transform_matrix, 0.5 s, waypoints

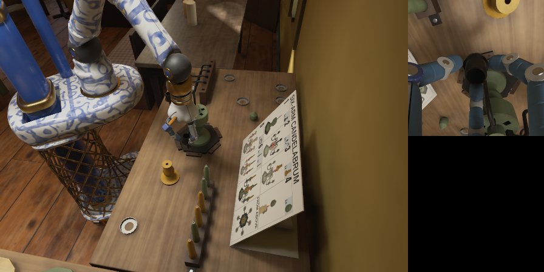R 271 -415 922, -2 -3 -100, -17 98 -3, 36, tips 0 -26 146, 22 13 146, -22 13 146. Base. Camera 111 -998 1551, 24 64 -72, 91 -40 -5
matrix: -0.985 -0.174 -0.018 0.271 -0.173 0.984 -0.033 -0.415 0.023 -0.029 -0.999 0.922; gripper: 0.036; thumb: 0.000 -0.026 0.146; index: 0.022 0.013 0.146; middle: -0.022 0.013 0.146
base: 0.000 0.000 0.000

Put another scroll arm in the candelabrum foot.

matrix: -0.985 -0.174 -0.018 0.271 -0.173 0.984 -0.033 -0.416 0.023 -0.029 -0.999 0.936; gripper: 0.039; thumb: 0.000 -0.027 0.147; index: 0.023 0.014 0.146; middle: -0.023 0.014 0.146
